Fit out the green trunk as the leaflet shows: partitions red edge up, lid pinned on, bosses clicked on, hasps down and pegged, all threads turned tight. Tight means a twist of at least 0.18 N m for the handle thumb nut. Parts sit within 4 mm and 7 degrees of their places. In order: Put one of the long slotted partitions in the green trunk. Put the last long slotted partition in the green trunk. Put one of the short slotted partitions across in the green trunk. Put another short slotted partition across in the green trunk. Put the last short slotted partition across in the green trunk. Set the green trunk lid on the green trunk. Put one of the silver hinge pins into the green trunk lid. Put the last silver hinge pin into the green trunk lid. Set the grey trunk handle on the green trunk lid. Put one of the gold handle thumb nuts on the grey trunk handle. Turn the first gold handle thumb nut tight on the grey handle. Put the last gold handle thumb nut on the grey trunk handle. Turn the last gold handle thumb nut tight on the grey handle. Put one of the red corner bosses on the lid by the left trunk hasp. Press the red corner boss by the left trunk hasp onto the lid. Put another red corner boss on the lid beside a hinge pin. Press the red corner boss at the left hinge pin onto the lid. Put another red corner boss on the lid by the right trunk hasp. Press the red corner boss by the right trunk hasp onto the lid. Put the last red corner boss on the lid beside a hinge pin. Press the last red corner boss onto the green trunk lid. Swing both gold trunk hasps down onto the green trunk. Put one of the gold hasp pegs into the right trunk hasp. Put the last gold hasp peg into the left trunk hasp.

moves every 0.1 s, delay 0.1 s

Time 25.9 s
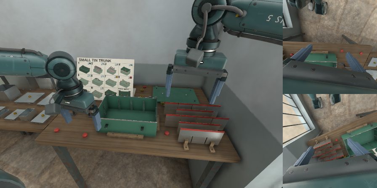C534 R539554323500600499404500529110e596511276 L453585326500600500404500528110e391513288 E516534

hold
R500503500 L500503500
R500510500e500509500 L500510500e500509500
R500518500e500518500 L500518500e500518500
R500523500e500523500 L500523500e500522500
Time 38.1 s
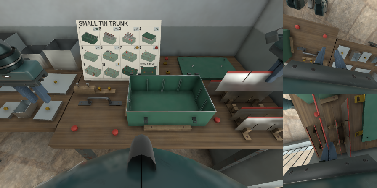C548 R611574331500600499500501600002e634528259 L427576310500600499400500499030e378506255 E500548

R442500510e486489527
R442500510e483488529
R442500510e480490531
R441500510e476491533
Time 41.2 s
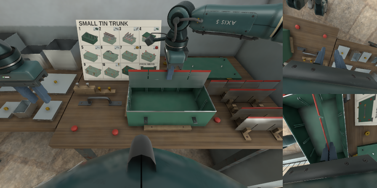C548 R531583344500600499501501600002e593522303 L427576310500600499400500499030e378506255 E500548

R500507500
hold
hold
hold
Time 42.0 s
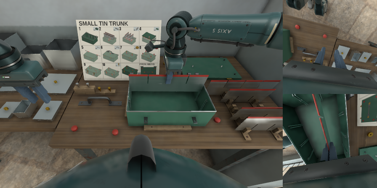C548 R531590344500600499501501600002e593525304 L427576310500600499400500499030e378506255 E500548

R500524500
R500523500
R500520500
R500515499
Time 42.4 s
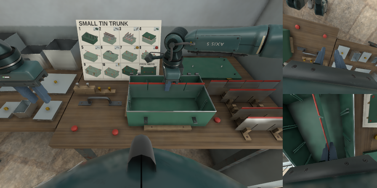C548 R532599344500600499501501600002e592529305 L427576310500600499400500499030e378506255 E500548

R500511500
R500508500
R500505500
hold
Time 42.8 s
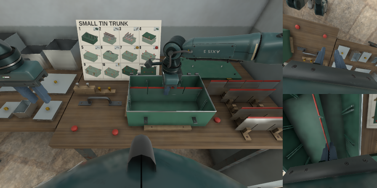C548 R532606344500600499501501600002e592532305 L427576310500600499400500499030e378506255 E500548

R500501500500500500500
hold
R500501500500500500518
hold
hold
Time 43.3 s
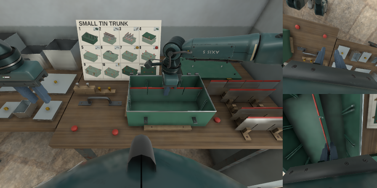C548 R532606344500600499501501600005e592532305 L427576310500600499400500499030e378506255 E500548

hold
hold
hold
hold
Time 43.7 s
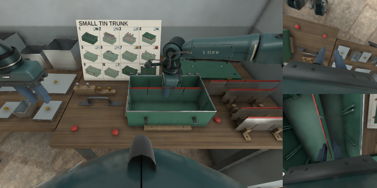C548 R532606344500600499501501600020e592532305 L427576310500600499400500499030e378506255 E500548

hold
R500490500
R500478500
R503463500
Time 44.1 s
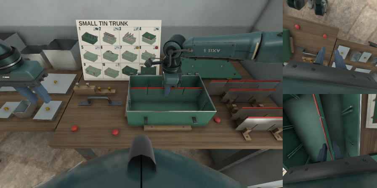C548 R532603344500600499501501600020e592531305 L427576310500600499400500499030e378506255 E500548

R510456501500500500508
R527465503
R546480505
R556492507
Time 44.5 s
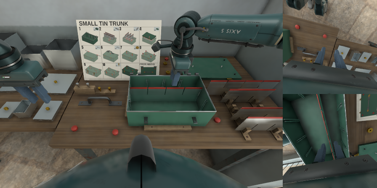C548 R540588345500600499501501600028e597524302 L427576310500600499400500499030e378506255 E500548

R558498507e532501478
R558501507e528500478
R559500507
R558500506
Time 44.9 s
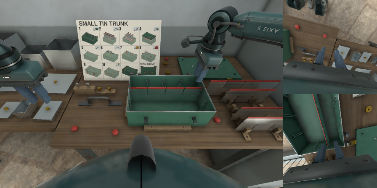C548 R565587348500600499501501600028e611524292 L427576310500600499400500499030e378506255 E500548

R559500506
R559501506
R558501506
R558500506
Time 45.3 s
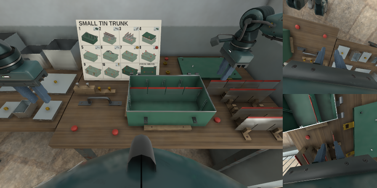C548 R591587351499600499501501600028e620527283 L427576310500600499400500499030e378506255 E500548

R558500506
R556501506e503499497
R551503506e501501498
R532508504e500504501
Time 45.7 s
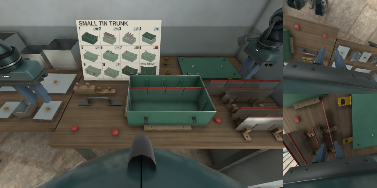C548 R616587354499600499501501600028e623528280 L427576310500600499400500499030e378506255 E500548

R513515501500500499500
R502511501
R500504500
hold
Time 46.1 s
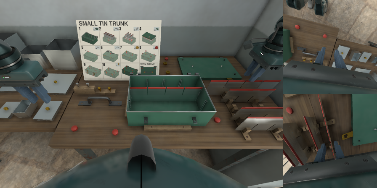C548 R622591354500600499501501600028e623530280 L427576310500600499400500499030e378506255 E500548

hold
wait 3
R500507501
R500514501
R500520500
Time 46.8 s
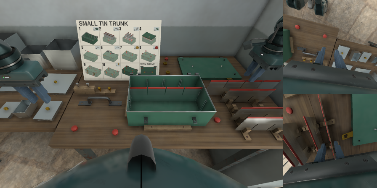C548 R622592354500600499501501600028e623530280 L427576310500600499400500499030e378506255 E500548

R501523500
R501521500
R500517500
R499510500
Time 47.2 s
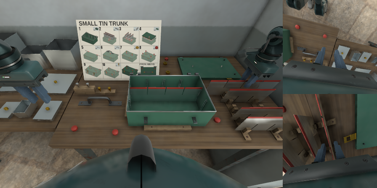C548 R622601354500600499501501600028e623534281 L427576310500600499400500499030e378506255 E500548

hold
hold
R500500500500500500472
hold
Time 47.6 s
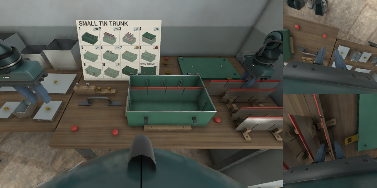C548 R622604354500600499501501600027e623535281 L427576310500600499400500499030e378506255 E500548

hold
hold
hold
hold
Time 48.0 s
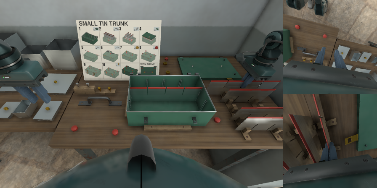C548 R622604354500600499501501600002e623535281 L427576310500600499400500499030e378506255 E500548

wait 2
R500492500
R500483500
R500477500
R500474501
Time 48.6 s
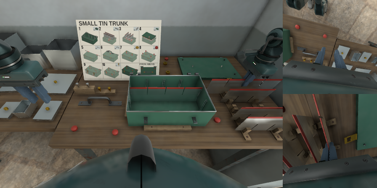C548 R622602354500600499501501600002e623534281 L427576310500600499400500499030e378506255 E500548

R500464501
R499455500
R493452498
R483456495
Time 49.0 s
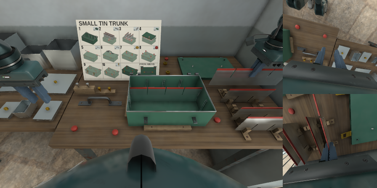C548 R622585354500600500501500600002e623528280 L427576310500600499400500499030e378506255 E500548

R466472490e501486495
R451489486e502491495
R444498484e501495497
R443500484
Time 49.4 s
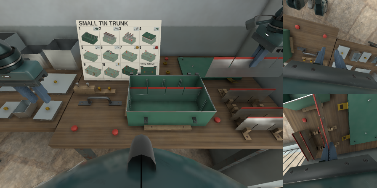C548 R608573350501600499501501600002e624523278 L427576310500600499400500499030e378506255 E500548

R442500483
R442500483
R442500484
R442500484e486491514
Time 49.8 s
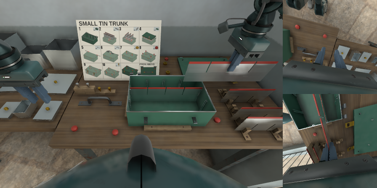C548 R583572343501600499501501600002e622521280 L427576310500600499400500499030e378506255 E500548

R442500483
R442500483500500501500
R442500484
R444500484
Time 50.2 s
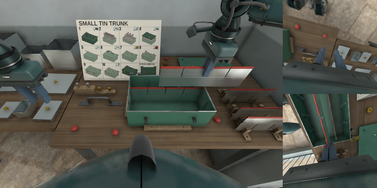C548 R561572336501600499501501600002e614518287 L427576310500600499400500499030e378506255 E500548

R448499484e471491520
R455501486e472491517
R471506492
R487510496
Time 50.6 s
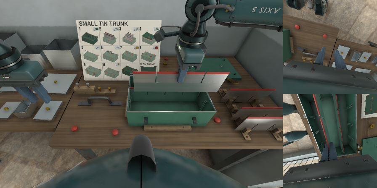C548 R535573329501600499501501600002e602515296 L427576310500600499400500499030e378506255 E500548

R497507499
R500502500
hold
hold
hold
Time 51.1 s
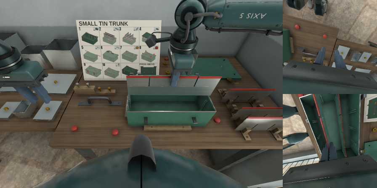C548 R532576328500600499501501600002e600515298 L427576310500600499400500499030e378506255 E500548

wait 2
R499501500
R499502500
R500505500
R500506499
R500507499
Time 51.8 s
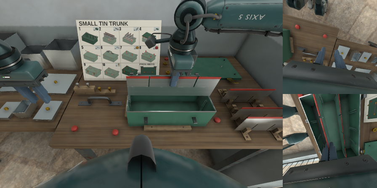C548 R531577328500600499501501600002e599516298 L427576310500600499400500499030e378506255 E500548

R500507500
R500509500
R500511500
R500511500
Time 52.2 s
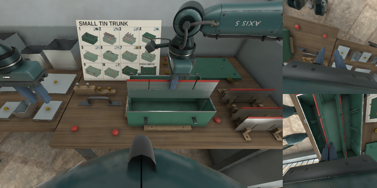C548 R531580328500600499501501600002e599518299 L427576310500600499400500499030e378506255 E500548

R500509500
R500507500
R500506500
R500504500
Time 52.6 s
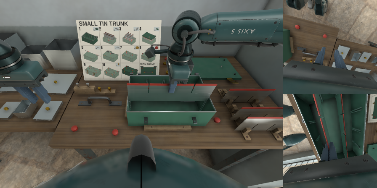C548 R531584328500600499501501600002e599520299 L427576310500600499400500499030e378506255 E500548

hold
hold
hold
R500507500
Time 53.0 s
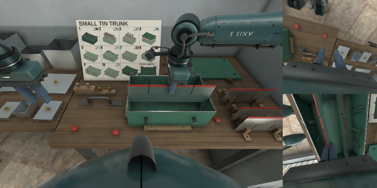C548 R531586328500600499501501600002e599520299 L427576310500600499400500499030e378506255 E500548

R500516500
R500522500
R500524500
R500524499
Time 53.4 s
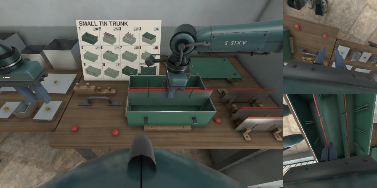C548 R531593328500600499501501600002e599523300 L427576310500600499400500499030e378506255 E500548

R500523499e496507503
R500520500e496506503
R500514500500500500500
R500511500
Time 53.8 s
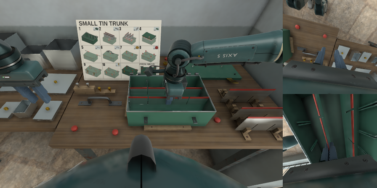C548 R531601328501600499501501600002e598527301 L427576310500600499400500499030e378506255 E500548

R500509500
R500505500
hold
R500501500
hold
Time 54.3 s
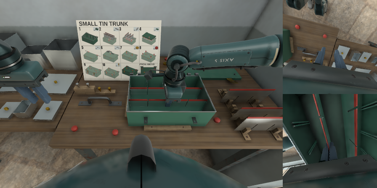C548 R531605328501600499501501600002e598529302 L427576310500600499400500499030e378507255 E500548

R500501500499500500518
hold
hold
hold
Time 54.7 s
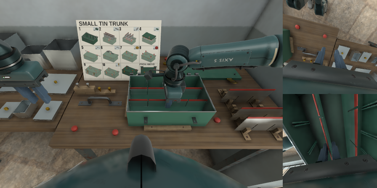C548 R531606328501600498501502600017e598529302 L427576310500600499400500499030e378507255 E500548

hold
hold
hold
R500490500
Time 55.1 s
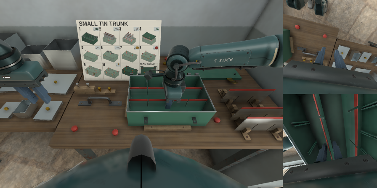C548 R531606328501600498501502600020e598529302 L427576310500600499400500499030e378507255 E500548

R501478500501500500508
R504463500
R512456498
R530466493
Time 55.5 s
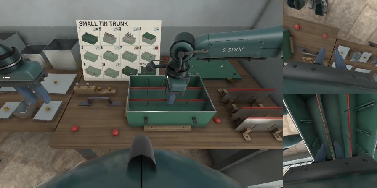C548 R533594328501600499501501600028e599525300 L427576310500600499400500499030e378507255 E500548

R547484489
R556494487e543500463
R558499486
R557500486
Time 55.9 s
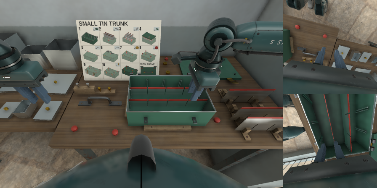C548 R550587323500600500501500600028e615522288 L427576310500600499400500499030e378507255 E500548

R558500487
R558501487
R558501486
R558500486
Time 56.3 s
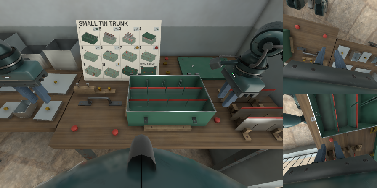C548 R575587317500600499501501600028e631527267 L427576310500600499400500499030e378507255 E500548

R558499486
R558500487
R557500487
R556501487499500499500
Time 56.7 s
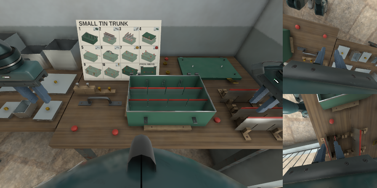C548 R604587311499600500500500600028e638534246 L427576310500600499400500499030e378507255 E500548

R550503488
R532509492
R513515497
R503511499
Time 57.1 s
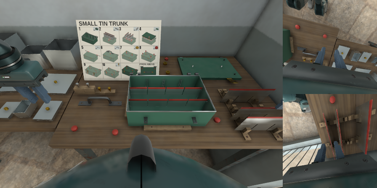C548 R621588306499600499500501600028e639538234 L427576310500600499400500499030e378507255 E500548

hold
hold
hold
R500500501
hold
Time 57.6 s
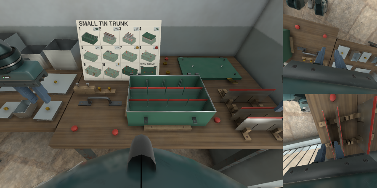C548 R622591306500600499500501600028e639538234 L427576310500600499400500499030e378506255 E500548

hold
hold
R500507500
R501514501
R501519501
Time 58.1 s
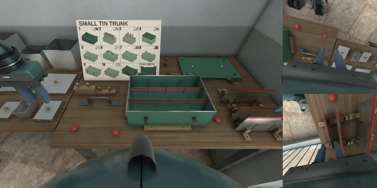C548 R622591306500600499500501600028e639538234 L427576310500600499400500499030e378506255 E500548

R500522500
R500521499
R500517500
R500509500
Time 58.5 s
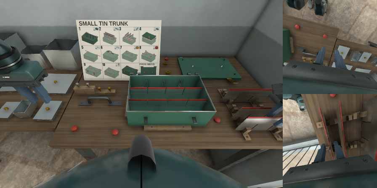C548 R622601306500600499501501600028e639538234 L427576310500600499400500499030e378506255 E500548

R500503500
hold
R500500500500500500472
hold
